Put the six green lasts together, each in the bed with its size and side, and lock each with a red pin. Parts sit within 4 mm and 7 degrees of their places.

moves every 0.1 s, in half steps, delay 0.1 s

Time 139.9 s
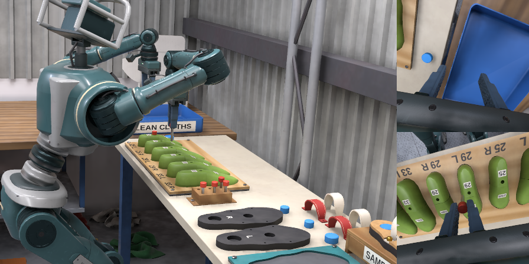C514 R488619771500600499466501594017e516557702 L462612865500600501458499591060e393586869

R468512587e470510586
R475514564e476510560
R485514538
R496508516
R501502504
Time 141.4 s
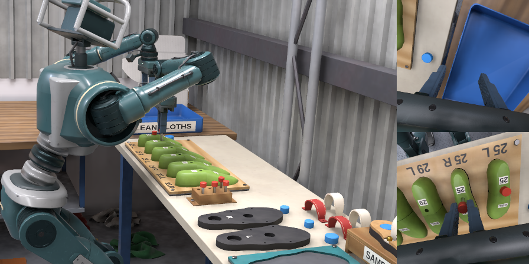C514 R479631791500600501465499594017e510562723 L462612865500600501458499591060e393586869

R500532500
R500520500
R500512500
hold
hold
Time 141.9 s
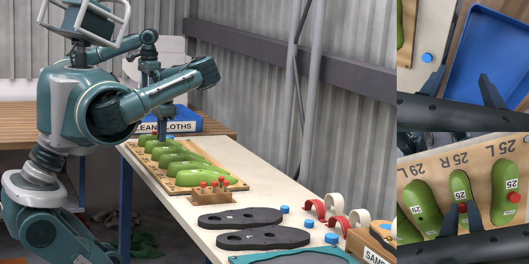C514 R479637791500600501465499594017e511566724 L462612865500600501458499591060e393586869

R500500500500500500510
R500500500500500500508
hold
hold
R502492498
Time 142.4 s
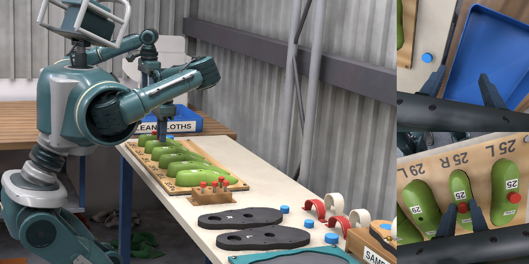C514 R479637791500600501465499594025e511566724 L462612865500600501458499591060e392586869

R503478497
R511470478e506478473
R527472447e517472444
R540480423e528484420
R548490408e534496405
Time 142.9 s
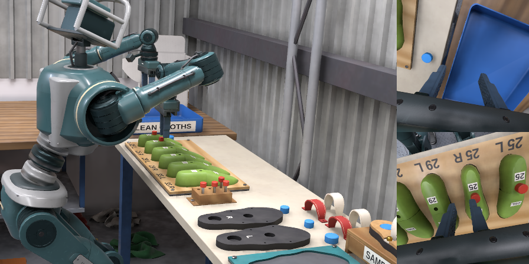C514 R483632783500600501465499594025e513562717 L462612865500600501458499591060e392586869

R550498405e529500398
R551500403
R551502403498500500500
R551500403
R548500404
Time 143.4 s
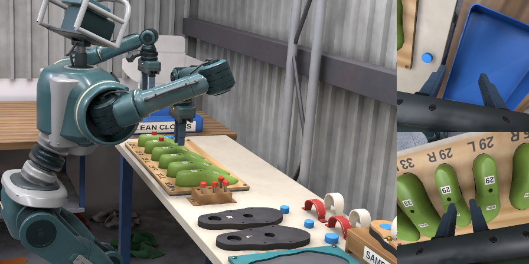C514 R496631756500600502465499594025e520563688 L462612865500600501458499591060e392586869

R551500403498502500500e487516386
R551500403e478518390
R551500403e471528393
R551500403e464534395
R550500405e459538402
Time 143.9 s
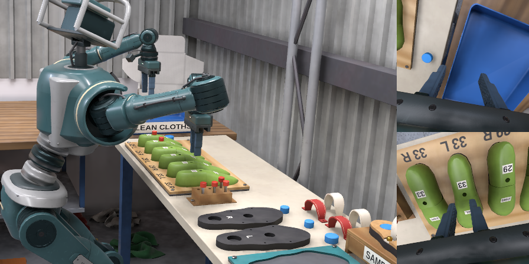C514 R510631729500600501466499594025e515569656 L462612865500600501458499591060e392586869

R551500403e453542411
R551502403e447540418
R550504405498500500500
R547506410
R540508425
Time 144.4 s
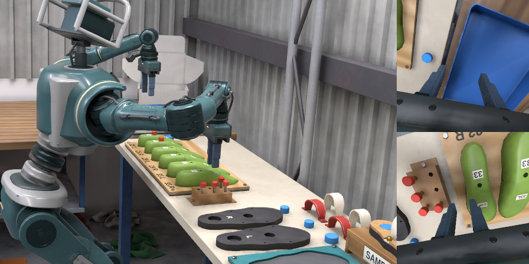C514 R523631702500600501466499594025e500580632 L462612865500600501458499591060e392586869

R528508449
R516506473
hold
hold
hold
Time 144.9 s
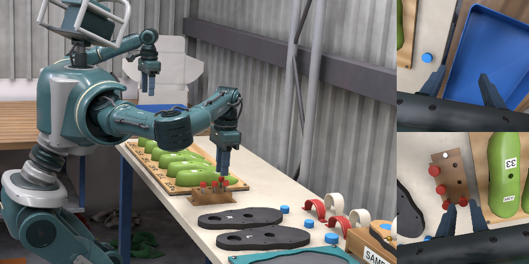C514 R528633692500600500466500594025e494586625 L462612865500600501458499591060e392586869

hold
R500510500
R500518502
R500524500
R500526500
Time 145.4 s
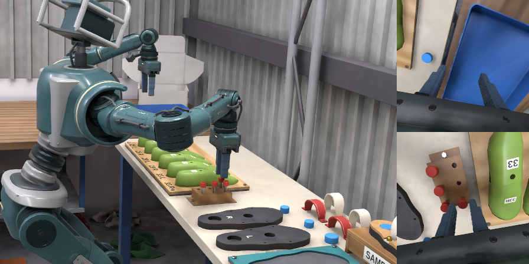C514 R528635693500600500466500594025e494586625 L462612865500600501458499591060e392586869

R500516500
R500504500
hold
R500500500500500500475
hold
hold
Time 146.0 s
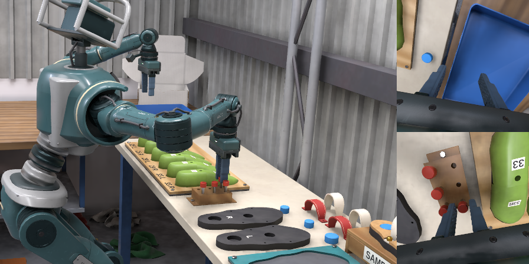C514 R528638693500600500466500594019e494587625 L462612865500600501458499591060e392586869

hold
R500490500
R500474500
R498448502
R497418503
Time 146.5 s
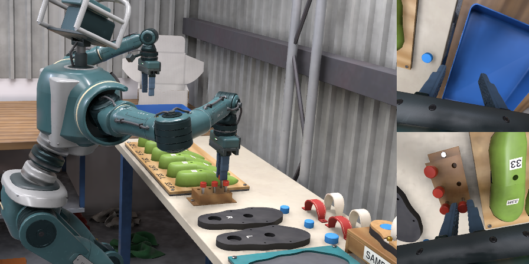C514 R528636692500600500466500594017e494587625 L462612865500600501458499591060e392586869

R488418526
R470446561e534452539
R458476585e541444553
R452492594
R451500598
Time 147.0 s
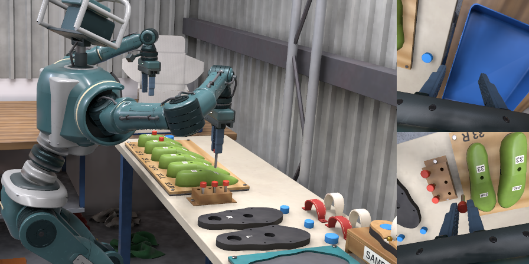C514 R522619704501600500466501594017e501577633 L462612865500600501458499591060e392586869

R451502598
R449500599500500500500
R451500600e535454600
R451500600e526458602
R451500600e519464605
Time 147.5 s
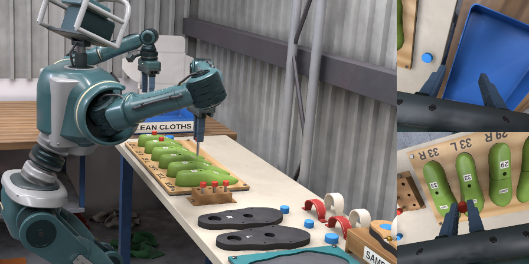C514 R509619732501600499466501594017e513564657 L462612865500600501458499591060e392586869

R451500600e512470609
R451500600e505476612
R453504600e499482611
R453510596e492488609
R461514579
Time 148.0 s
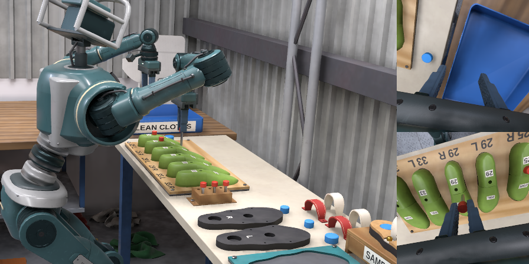C514 R496620759501600499466501594017e516556688 L462611865500600501458499591060e392586869

R473514555
R485512529
R495506511
hold
hold
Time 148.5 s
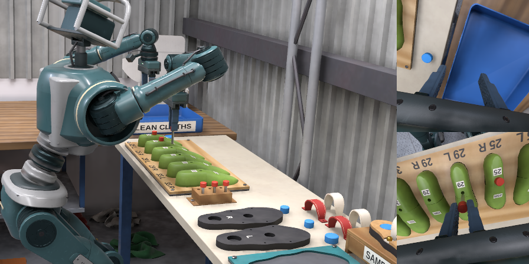C514 R490623772500600500466501594017e515556703 L462612865500600501458499591060e392586869

hold
R496506499
R495512497
R497516497
R498518500
R500526500
